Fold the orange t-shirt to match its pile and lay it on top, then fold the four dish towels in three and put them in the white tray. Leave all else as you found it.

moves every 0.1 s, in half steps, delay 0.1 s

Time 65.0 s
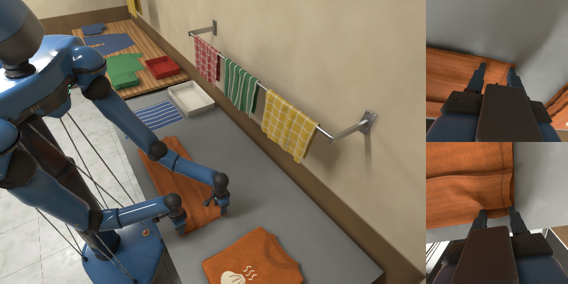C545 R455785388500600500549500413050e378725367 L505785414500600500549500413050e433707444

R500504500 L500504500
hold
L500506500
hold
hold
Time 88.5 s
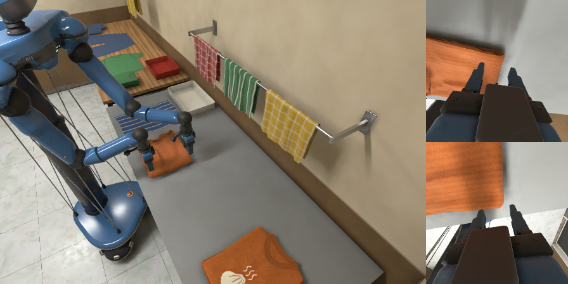C545 R409766470500600500549500413055e334724449 L461763497500600500549500413054e387708526

R500528500 L498534500
R500532500 L498540498
R500536500 L498544498
R500538500 L498546498
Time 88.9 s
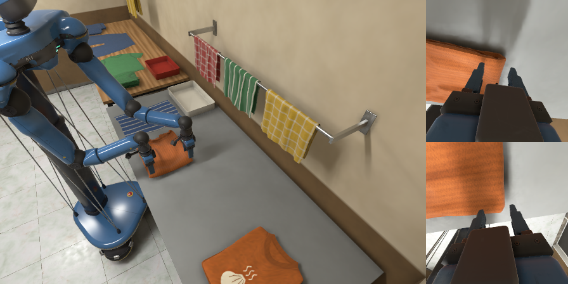C545 R409773470500600500549500413055e333724449 L461771497500600500549500413054e387708526

R498538500 L498546498
R498534500 L498542498
R500530500 L498536500
R500524500 L500528500500502498500
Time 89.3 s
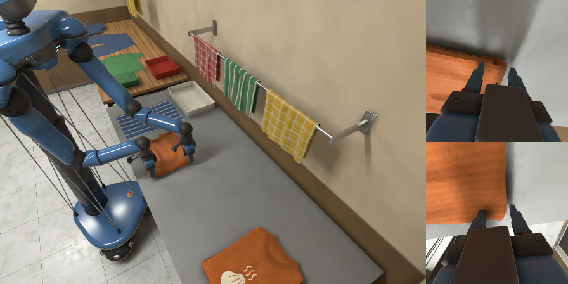C545 R409781470500600500549500413055e332724448 L460781497499600500549500413054e388707526

R498512500500502502500 L500514500
hold
R500500500500500500500
hold
hold
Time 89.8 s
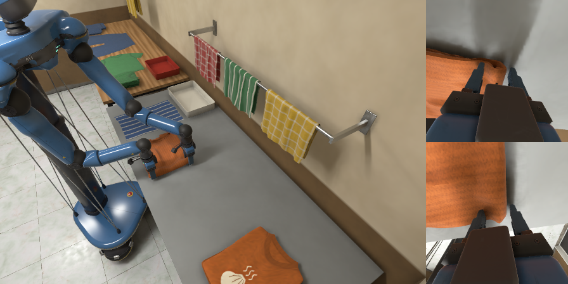C545 R409783470500600500548500412055e332724449 L460783497500600500548500412054e388707525

hold
hold
R500500498
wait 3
R500500500500500500460 L500502500498500500460
R500500500500500500460 L500502500498500500460
R500500500500500500460 L500500500500498500460
hold
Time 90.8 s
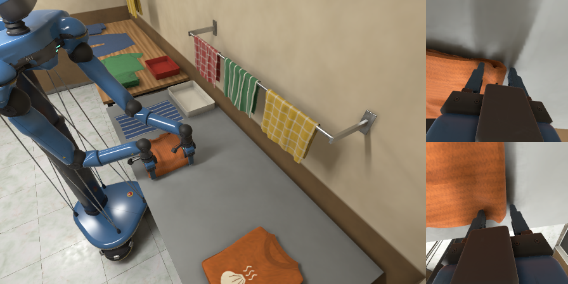C545 R409783470500600500548500412044e332724448 L460783497500600500549500413043e388707526

R500500500500500500490 L500500498500500500460
R500500500500500500490 L500500498500500500490
R500500500500500500492 L500500500500500500492
R500502500500500500492 L500502500500500500494
